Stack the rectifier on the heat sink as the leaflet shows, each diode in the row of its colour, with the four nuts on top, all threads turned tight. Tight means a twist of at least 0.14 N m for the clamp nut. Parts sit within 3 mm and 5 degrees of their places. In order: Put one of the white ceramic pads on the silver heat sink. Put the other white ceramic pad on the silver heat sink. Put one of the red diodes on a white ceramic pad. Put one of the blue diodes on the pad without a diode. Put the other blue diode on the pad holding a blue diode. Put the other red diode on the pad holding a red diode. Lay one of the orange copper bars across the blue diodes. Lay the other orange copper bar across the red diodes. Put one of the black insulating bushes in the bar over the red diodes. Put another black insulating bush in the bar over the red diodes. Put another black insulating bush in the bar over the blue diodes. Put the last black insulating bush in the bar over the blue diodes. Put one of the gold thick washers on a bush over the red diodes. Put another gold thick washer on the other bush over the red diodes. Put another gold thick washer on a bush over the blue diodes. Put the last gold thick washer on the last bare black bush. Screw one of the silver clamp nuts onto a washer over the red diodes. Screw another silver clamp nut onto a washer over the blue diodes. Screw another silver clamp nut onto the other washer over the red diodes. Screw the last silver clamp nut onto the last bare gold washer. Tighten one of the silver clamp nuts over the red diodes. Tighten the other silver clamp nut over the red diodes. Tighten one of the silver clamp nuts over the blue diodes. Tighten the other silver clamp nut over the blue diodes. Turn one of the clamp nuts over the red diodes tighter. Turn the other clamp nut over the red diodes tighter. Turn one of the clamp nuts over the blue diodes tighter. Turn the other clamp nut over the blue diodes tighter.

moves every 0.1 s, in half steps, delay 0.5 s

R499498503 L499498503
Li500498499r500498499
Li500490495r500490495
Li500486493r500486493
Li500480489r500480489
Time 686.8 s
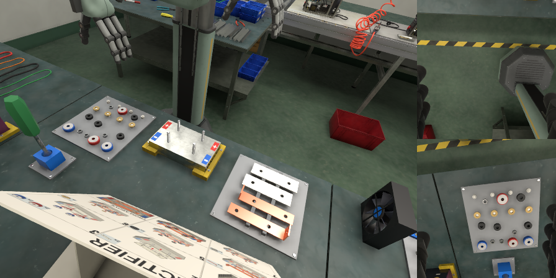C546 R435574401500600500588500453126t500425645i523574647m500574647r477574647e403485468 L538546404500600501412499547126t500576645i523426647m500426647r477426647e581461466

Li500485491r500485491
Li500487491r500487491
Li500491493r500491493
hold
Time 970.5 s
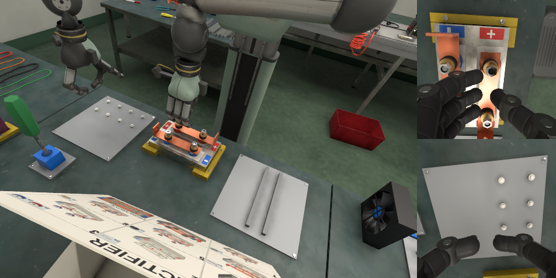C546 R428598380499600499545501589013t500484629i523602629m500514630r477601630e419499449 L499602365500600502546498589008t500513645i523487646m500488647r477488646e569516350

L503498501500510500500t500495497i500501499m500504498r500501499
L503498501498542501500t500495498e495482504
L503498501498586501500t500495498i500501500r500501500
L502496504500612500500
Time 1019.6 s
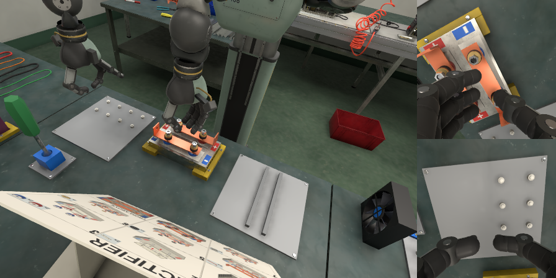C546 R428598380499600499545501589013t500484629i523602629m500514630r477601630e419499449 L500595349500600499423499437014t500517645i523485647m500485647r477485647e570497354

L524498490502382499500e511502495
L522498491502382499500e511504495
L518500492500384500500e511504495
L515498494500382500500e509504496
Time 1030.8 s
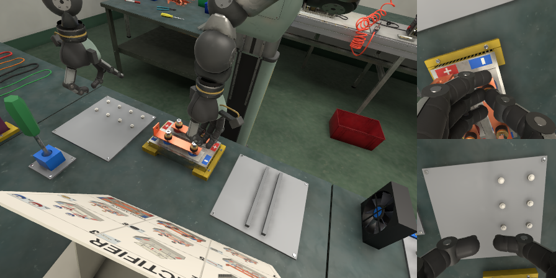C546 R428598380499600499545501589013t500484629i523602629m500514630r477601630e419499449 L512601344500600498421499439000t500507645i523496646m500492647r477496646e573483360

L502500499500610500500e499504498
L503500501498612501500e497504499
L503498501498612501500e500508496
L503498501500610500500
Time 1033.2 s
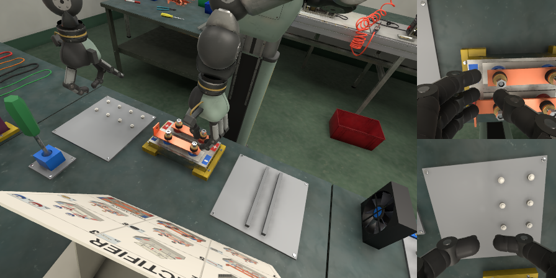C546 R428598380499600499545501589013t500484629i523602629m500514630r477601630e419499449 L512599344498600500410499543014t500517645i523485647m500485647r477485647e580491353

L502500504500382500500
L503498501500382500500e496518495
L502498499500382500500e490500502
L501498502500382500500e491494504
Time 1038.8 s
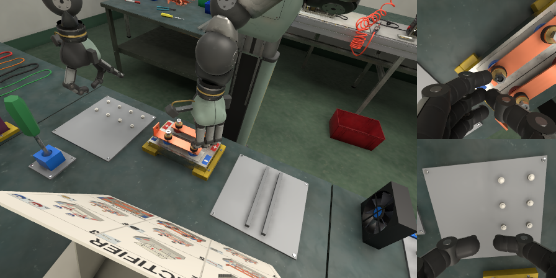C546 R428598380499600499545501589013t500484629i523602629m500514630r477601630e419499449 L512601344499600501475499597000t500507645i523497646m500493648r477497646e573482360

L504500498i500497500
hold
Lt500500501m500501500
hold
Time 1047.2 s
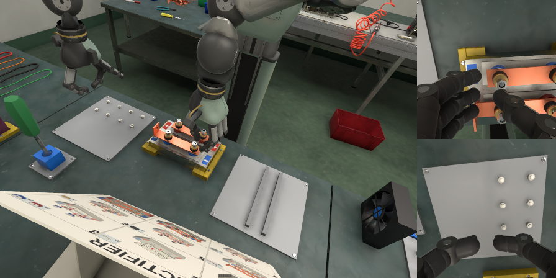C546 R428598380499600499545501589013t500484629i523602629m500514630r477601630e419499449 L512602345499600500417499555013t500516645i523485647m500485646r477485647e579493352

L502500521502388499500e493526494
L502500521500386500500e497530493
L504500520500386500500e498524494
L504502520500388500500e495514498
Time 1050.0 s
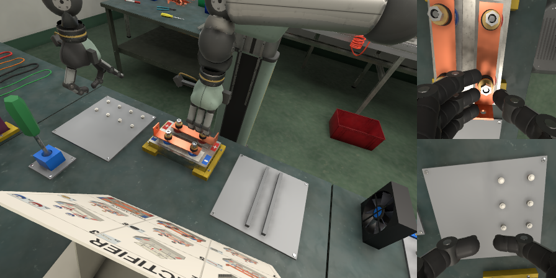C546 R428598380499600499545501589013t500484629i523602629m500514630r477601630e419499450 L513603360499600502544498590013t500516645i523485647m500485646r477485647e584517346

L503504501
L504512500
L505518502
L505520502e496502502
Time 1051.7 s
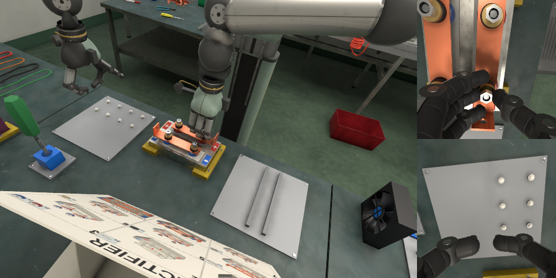C546 R428598380499600499545501589013t500484629i523602629m500514630r477601630e419499449 L513608360500600502544499590011t500515645i523494646m500486646r477494646e583518346

L500500500500612500500e487478506
L501498502501614502500
L499498503501616502500e488474507
L499498503500618500500
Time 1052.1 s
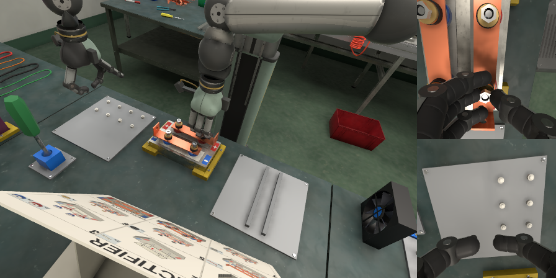C546 R428598380499600499545501589013t500484629i523602629m500514630r477601630e419499449 L514608360500600502549498587008t500512644i523496644m500487646r477496644e583516346

L500498504498618501500
L500498504500618500500e487472510
L500498504500616500500
L501498506500620500500e488470512
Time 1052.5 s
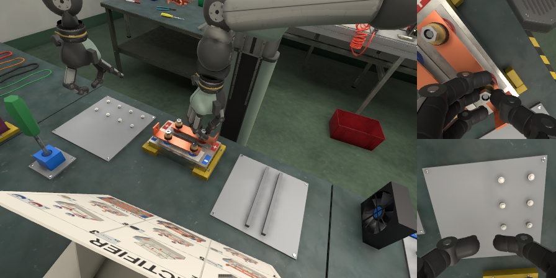C546 R428598380499600499545501589013t500484629i523602629m500514630r477601630e419499449 L514608360501600501592498538009t500513644i523496644m500486647r477496644e581512347

L501500506500620500500
L501498506500616500500
L502498506500618500500e489472511
L502498506500618500500
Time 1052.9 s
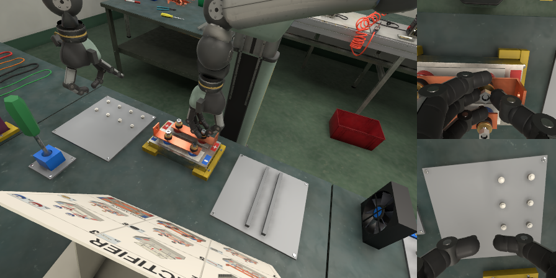C546 R428598380499600499545501589013t500484629i523602629m500514630r477601630e419499449 L514608360502600500588499452009t500513645i523496644m500486647r477496644e579505349

L502498506500618500500
L502498506500616500500m500507497e491472515
L504498505500618500500
L504498505500618500500
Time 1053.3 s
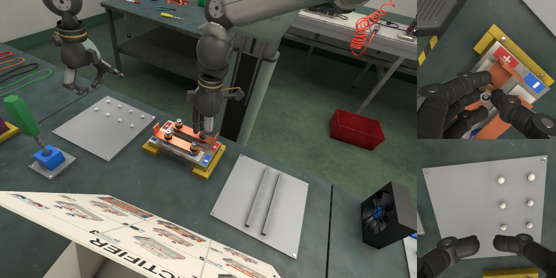C546 R428598380499600499545501589013t500484629i523602629m500514630r477601630e419499450 L514608360501600499518499402009t500513645i523496644m500487647r477496644e577499351

L503498503500616500500e489474515
L503498503499618503500
L505498502499616503500e488474518
L504498500500616500500
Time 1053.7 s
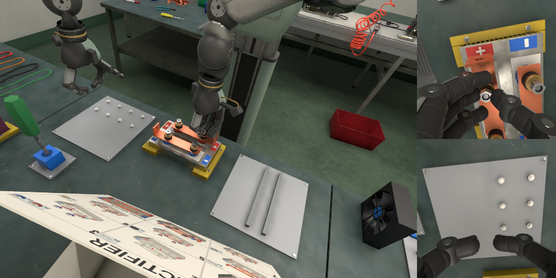C546 R428598380499600499545501589013t500484629i523602629m500514630r477601630e419499450 L513608360500600498435499424009t500513645i523496644m500487647r477496644e575493354

L502498499500618500500
L502498499498618501500
L502498499498614501500e493496505
L502498499500612500500t500493497m500507498
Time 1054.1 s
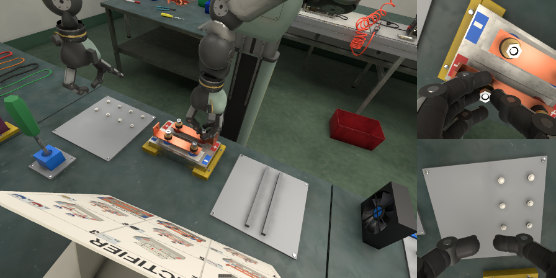C546 R428598380499600499545501589013t500484629i523602629m500514630r477601630e419499450 L513608360499600499400499503009t500512645i523496644m500486646r477496644e573487357

L499498498500614500500t500497499m500503499
L500498500498612501500t500501500m500499500
L498498501501578502500i500499500r500499500
Li500498500m500499500r500498500
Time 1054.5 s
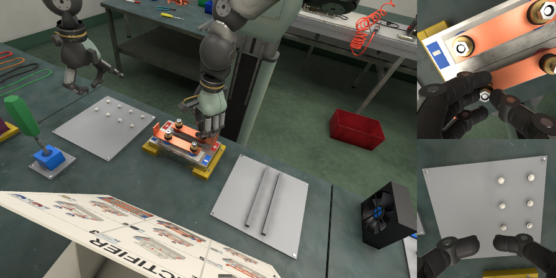C546 R428598380499600499545501589013t500484629i523602629m500514630r477601630e419499449 L514608360499600500449499586009t500512645i523496644m500486646r477496644e570481362

L504498498500504500500t500500499m500499500
L504498500t500502499i500497500m500498500r500497500
L503498501500498500500
L503494501500460500500m500500499e513514484
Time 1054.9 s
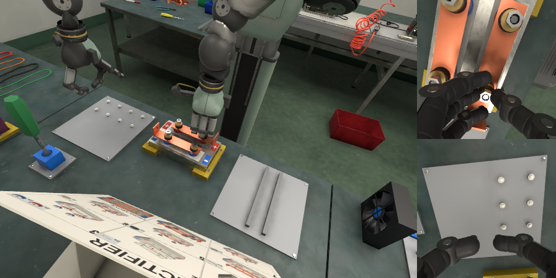C546 R428598380499600499545501589013t500484629i523602629m500514630r477601630e419499449 L514608360500600501532499595010t500514645i523496644m500486646r477496644e567479365

L503490501500412500500m500501500e539538455
L505488502500386500500i500496501m500502500r500496501e551560441
L506488499500382500500t500500501i500494502r500494502e547562447
L504492500500384500500i500494502r500494502
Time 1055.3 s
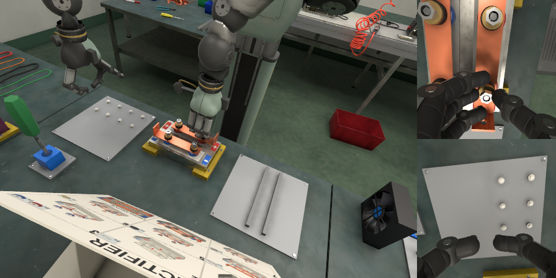C546 R428598380499600499545501589013t500484629i523602629m500514630r477601630e419499449 L513608360500600502544498590014t500515645i523494644m500484646r477494644e566478366

L503496503500384500500r500495501
L502498506500380500500i500497501r500497501
L503500503500382500500
L503500501500382500500
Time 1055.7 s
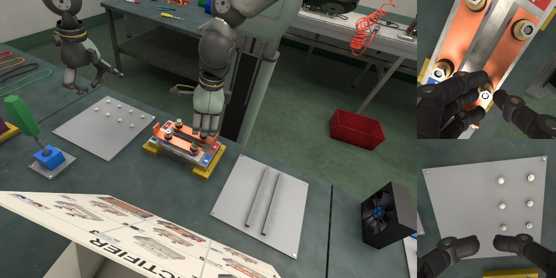C546 R428598380499600499545501589013t500484629i523602629m500514630r477601630e419499449 L513606360499600501490499599015t500516644i523492644m500484646r477492644e574485358

L503500501500380500500e501526491
L503498501500380500500
L501498502500382500500e498514496
L501498502501384502500
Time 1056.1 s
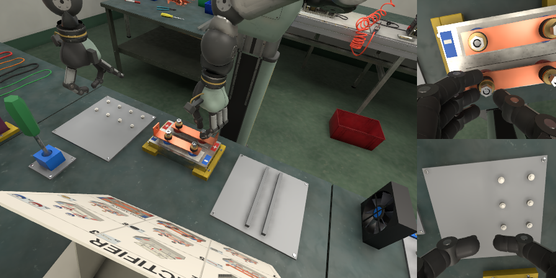C546 R428598380499600499545501589013t500484629i523602629m500514630r477601630e419499449 L514605360498600500416499555014t500516645i523486646m500485646r477486646e579494352

L502500504500382500500e498522494
L503500503502384499500
L503498501500384500500e495510498
L502498499500382500500e494502501
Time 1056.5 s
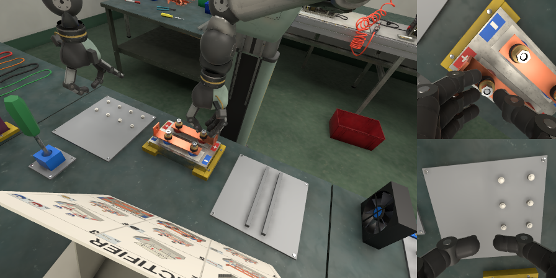C546 R428598380499600499545501589013t500484629i523602629m500514630r477601630e419499449 L514605360499600498405499468014t500516645i523485647m500485646r477485647e580500350

L500498500500382500500e494498502
L501500502500382500500e494500502
L501498502500384500500e499506498
L503498501501382502500e503510497
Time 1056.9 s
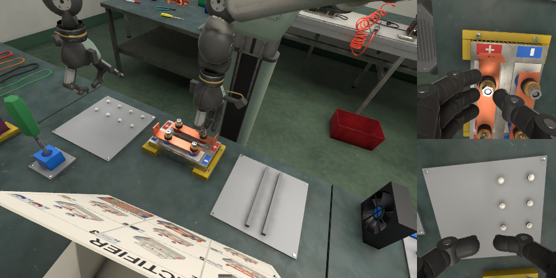C546 R428598380499600499545501589013t500484629i523602629m500514630r477601630e419499450 L514605360501600499465499406014t500516645i523485647m500485646r477485647e580504349

L504500500501382502500e500500500
L504500500500382500500e500502500
L503498501500384500500e501508497
L503498501500382500500e504502498
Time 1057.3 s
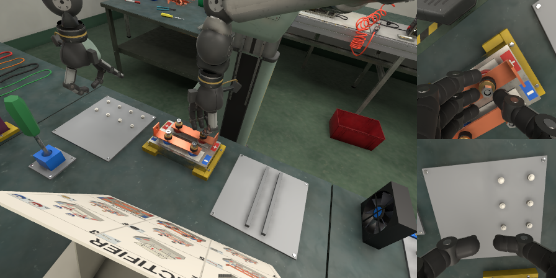C546 R428598380499600499545501589013t500484629i523602629m500514630r477601630e419499449 L513605360502600499552498414014t500516645i523485647m500485646r477485647e579503349

L502498499501384502500
L503502501501404502500
L504506500500436500500e502518495
L504508500500452500500
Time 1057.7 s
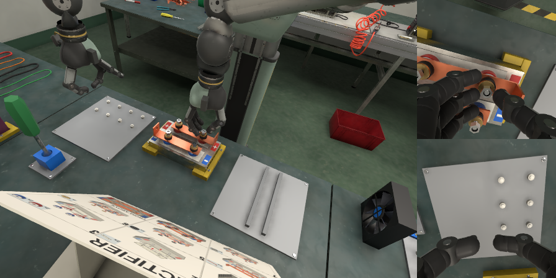C546 R428598380499600499545501589013t500484629i523602629m500514630r477601630e419499449 L513605360502600501599499487014t500516645i523485647m500485646r477485647e580504349

L501508502500456500500
L501508502500456500500t500499500m500499500e505554491
L503506501500466500500t500496500i500504500r500504500e509568490
L506504499t500494500i500505500r500505500
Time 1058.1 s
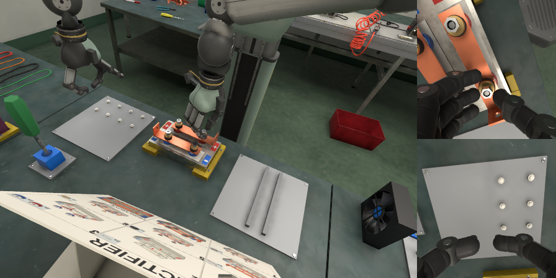C546 R428598380499600499545501589013t500484629i523602629m500514630r477601630e419499449 L513605360500600502577499564014t500516645i523485647m500485646r477485647e582507348

Lt500497500i500505500r500505500
Lt500500499i500505500r500505500
Li500505500r500505500
Li500505500r500505500
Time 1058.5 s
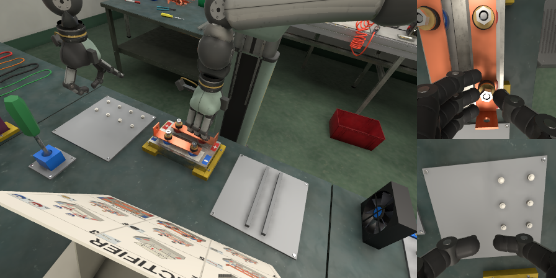C546 R428598380499600499545501589013t500484629i523602629m500514630r477601630e419499449 L513607360500600502550499587014t500516645i523485647m500485646r477485647e582513346

Lt500495499i500501499m500501500r500501499
Lt500492498i500501499m500503500r500501499
L503498501500502500500t500493498i500499499m500502499r500499499
L502498499500506500500t500493497i500500499m500502499r500500499e494490502
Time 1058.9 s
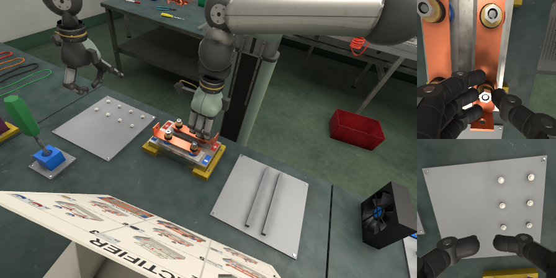C546 R428598380499600499545501589013t500484629i523602629m500514630r477601630e419499449 L513608360500600502544499590013t500514646i523491647m500484646r477490647e583518346

L502498499500520500500t500493497i500501499m500503498e494486502
L502498499500560500500t500492497m500504499r500501500
L502498499498598501500t500491497i500502500r500502500e491480504
L500498500499614503500t500491496m500505498r500502499
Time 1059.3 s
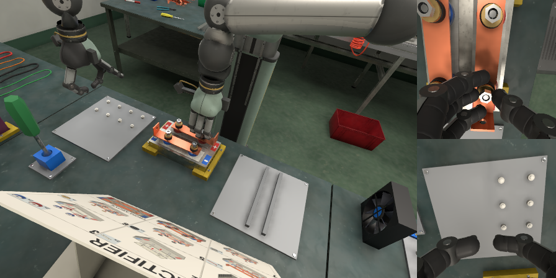C546 R428598380499600499545501589013t500484629i523602629m500514630r477601630e419499449 L513608360500600502544499590012t500514645i523494646m500484646r477494646e583518346

L498498501501618502500t500490496i500502499e488472507
L498498501500620500500m500506498r500502499
L496496502500620500500
L497496503500618500500e487470510
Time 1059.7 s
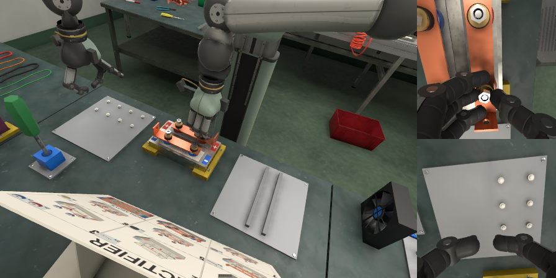C546 R428598380499600499545501589013t500484629i523602629m500514630r477601630e419499449 L514608360501600502563498578010t500512645i523495645m500484646r477494645e582515346

L497496503501618502500
L498496505501618502500
L499498507501620502500e487474510
L499496507500622500500
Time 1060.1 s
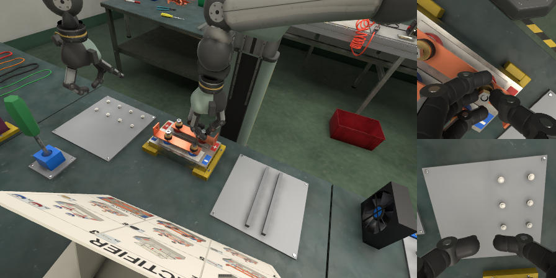C546 R429598380499600499545501589013t500484629i523602629m500514630r477601630e419499449 L514608360502600501600498501009t500512644i523497644m500485646r477496644e580509347

L499496507500620500500
L499498509501618502500e490472513
L501498508501618502500e491468515
L503496507500618500500m500505499
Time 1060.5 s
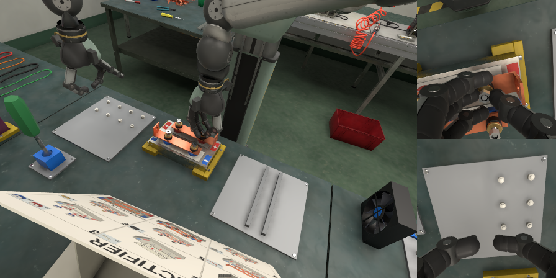C546 R428598380499600499545501589013t500484629i523602629m500514630r477601630e419499449 L514608359502600500565499424009t500512645i523497644m500485646r477497644e579504349

L503496507500618500500
L505498507500618500500
L505498507500618500500e487472516
L506498504500620500500e486470519
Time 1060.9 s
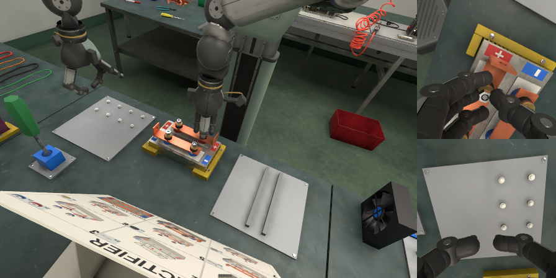C546 R428598380499600499545501589013t500484629i523602629m500514630r477601630e419499450 L513608359501600499480499402009t500512645i523497644m500485646r477497644e577497352

L506498504500620500500
L505498502500618500500
L504498500500618500500t500490496e483474520
L504498500498616501500m500506498
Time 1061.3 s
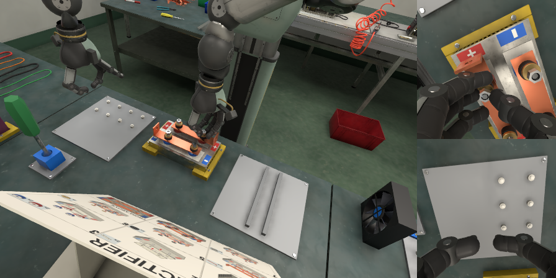C546 R428598380499600499545501589013t500484629i523602629m500514630r477601630e419499450 L513608359500600498418499443009t500512645i523497644m500485646r477497644e575491355

L504498500498614501500
L504498498500612500500e498502501
L503498497500612500500t500493497m500505498
L501498497501614502500t500497499m500502499
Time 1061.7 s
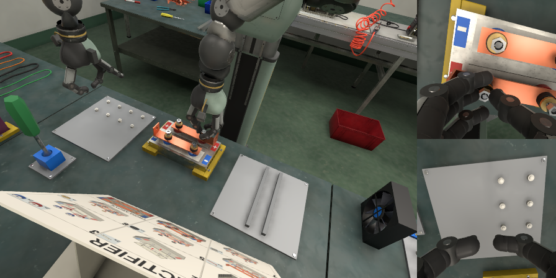C546 R428598380499600499545501589013t500484629i523602629m500514630r477601630e419499450 L513608360499600500408499539009t500512645i523497644m500485646r477497644e572485359

L501496497500608500500t500501500m500499500
L499496498498572501500i500499500r500499500
L500498500498528501500t500500499i500498500m500499500r500498500
L502498499500506500500t500500499m500498500
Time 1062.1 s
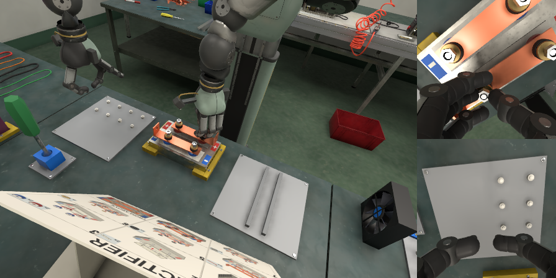C546 R428598380499600499545501589013t500484629i523602629m500514630r477601630e419499449 L514608360499600501470499595009t500511645i523497644m500484647r477497644e569481362

Lt500501499i500497500m500497500r500496500
Lt500502499i500497500
L503498501500494500500m500499500
L503494501500456500500m500501500e516514482
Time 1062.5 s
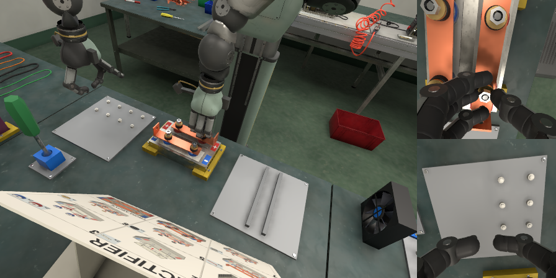C546 R428598380499600499545501589013t500484629i523602629m500514630r477601630e420499449 L514608360500600502541499591012t500514645i523497644m500484646r477497644e566478366

L503490503501410502500m500502500e543540453
L505488502501386502500i500495501m500503500r500496501e556564437
L506488499500382500500i500494502m500503500r500494502e544560451
L504492500500384500500i500494502r500494502
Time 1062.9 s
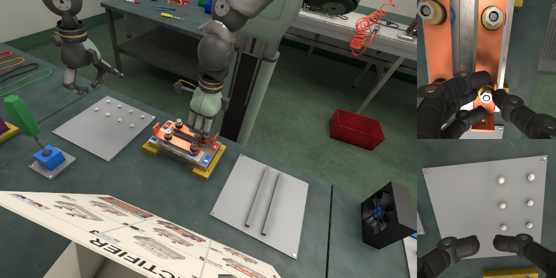C546 R428598380499600499545501589013t500484629i523602629m500514630r477601630e419499449 L513608360500600502544498590016t500516645i523495644m500482646r477495644e566478366

L502496504500382500500
L502498504502382499500t500500501i500497501r500497501
L503500503502384499500
L505500502500382500500
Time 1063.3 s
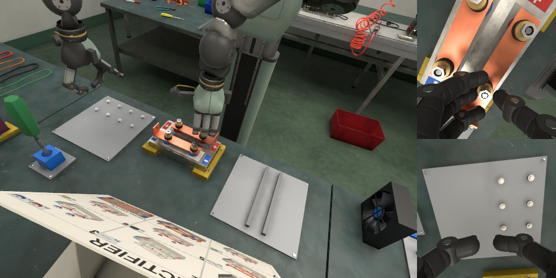C546 R428598380499600499545501589013t500484629i523602629m500514630r477601630e419499449 L513606360499600501499499600016t500516644i523493644m500482646r477493644e574486357

L503498501500384500500e499522492
L503498501500382500500
L501500502500382500500e496518495
L501500502500382500500
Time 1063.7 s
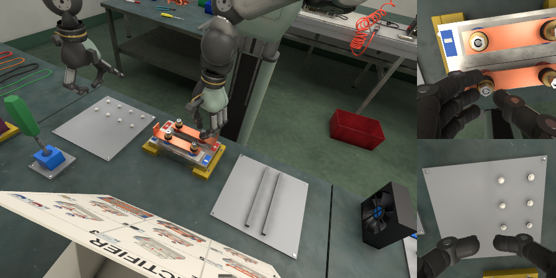C546 R428598380499600499545501589013t500484629i523602629m500514630r477601630e419499450 L514605360498600500421499562014t500516644i523487646m500485646r477487646e579494352

L501498502500384500500e496522495
L503498501500384500500
L503500501500382500500e497514497
L501500502500382500500e494498502
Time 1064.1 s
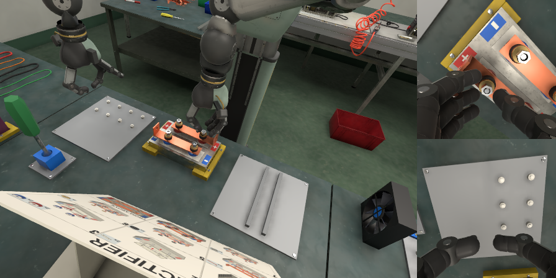C546 R428598380499600499545501589013t500484629i523602629m500514630r477601630e419499449 L514605360499600498406499466014t500516645i523485647m500485646r477486647e580499350

L501498502501382502500e494498502
L503498501501384502500e498498501
L503498501500382500500
L502498499502384499500e499510498
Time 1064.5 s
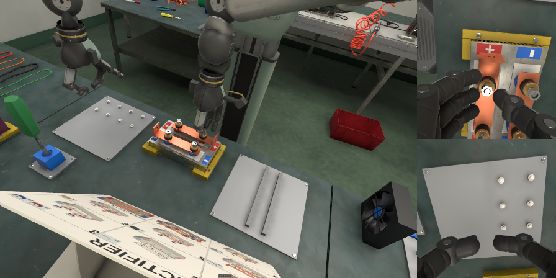C546 R428598380499600499545501589013t500484629i523602629m500514630r477601630e419499449 L513605360501600498457498410014t500516645i523485647m500485646r477485647e580504349

L502498499501384502500e499494503
L503498501500382500500e502500499
L503498503500382500500e501508497
L504500500500382500500e504502498
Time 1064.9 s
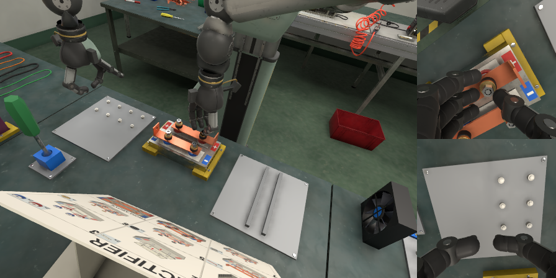C546 R428598380499600499545501589013t500484629i523602629m500514630r477601630e419499449 L513605360501600499554499416014t500516645i523485647m500485646r477485647e579503349

L504500500501388502500
L503502501500412500500
L503506501500436500500
L502508499500452500500e501512497
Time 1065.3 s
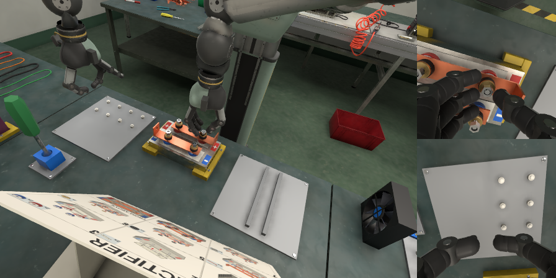C546 R428598380499600499545501589013t500484629i523602629m500514630r477601630e419499449 L513605360502600501599499489014t500516645i523485647m500485646r477485647e580504349

L503508501501454502500e503516497
L501508502500456500500t500499500i500501500r500501500e510562487
L504506500500470500500t500495500i500504500m500504500r500504500e507570491
Lt500494500i500505500r500505500
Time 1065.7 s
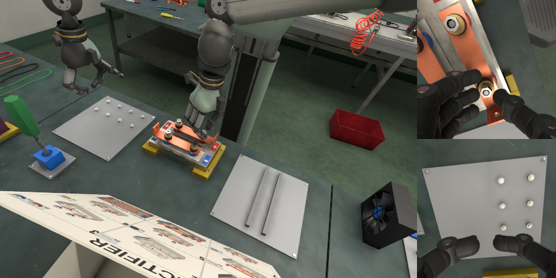C546 R428598380499600499545501589013t500484629i523602629m500514630r477601630e419499449 L513605360500600502581499559014t500516645i523485647m500485646r477485647e581507348

Lt500499500i500505500m500499500r500505500
Li500505500m500499500r500505500
Li500505500r500505500
Li500505500r500505500
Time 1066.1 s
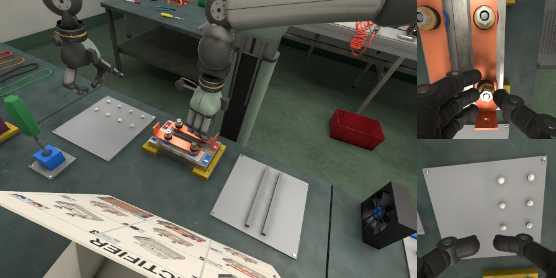C546 R428598380499600499545501589013t500484629i523602629m500514630r477601630e419499449 L513607360500600502549499587014t500516645i523485647m500485646r477486647e582514346

Lt500494498i500501499m500502499r500501499e498510501
L503500501500504500500t500492497i500500499m500503499r500500499
L503498501500510500500t500492497m500503499e494490502
L503498501500542500500i500500499m500504499r500500499e494478502
